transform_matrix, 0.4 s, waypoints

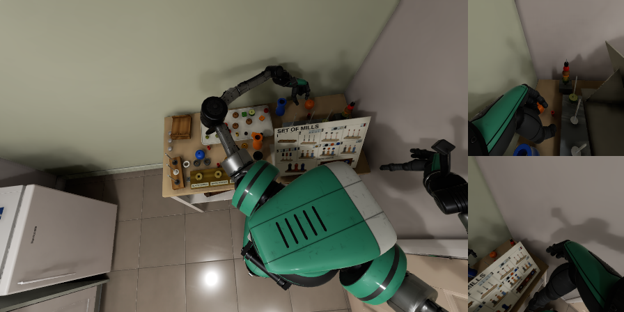R 328 -109 439, 16 52 -84, 87 -47 -13, 96, tips 15 -12 123, 21 106 124, 4 106 125, -13 107 122, -28 104 102. L 542 284 185, -17 -43 -89, -94 35 0, 23, tips 15 -20 124, 15 -74 125, 6 -44 74, -10 -40 66, -21 -39 59. Base. Camera -104 110 1070, 24 28 -93, 59 -80 -9
right matrix: 0.464 0.871 0.161 0.328 0.708 -0.474 0.524 -0.109 0.533 -0.129 -0.837 0.439; gripper: 0.096; thumb: 0.015 -0.012 0.123; index: 0.021 0.106 0.124; middle: 0.004 0.106 0.125; ring: -0.013 0.107 0.122; little: -0.028 0.104 0.102
left matrix: -0.310 -0.936 -0.165 0.542 -0.832 0.351 -0.429 0.284 0.460 0.005 -0.888 0.185; gripper: 0.023; thumb: 0.015 -0.020 0.124; index: 0.015 -0.074 0.125; middle: 0.006 -0.044 0.074; ring: -0.010 -0.040 0.066; little: -0.021 -0.039 0.059
base: 0.000 0.000 0.000

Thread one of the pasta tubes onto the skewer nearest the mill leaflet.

right matrix: 0.464 0.871 0.162 0.328 0.708 -0.474 0.523 -0.108 0.532 -0.128 -0.837 0.439
left matrix: -0.210 -0.971 -0.117 0.464 -0.865 0.241 -0.441 0.365 0.456 0.008 -0.890 0.202; thumb: 0.015 -0.021 0.124; index: 0.016 -0.073 0.125; ring: -0.010 -0.041 0.066; little: -0.021 -0.039 0.060
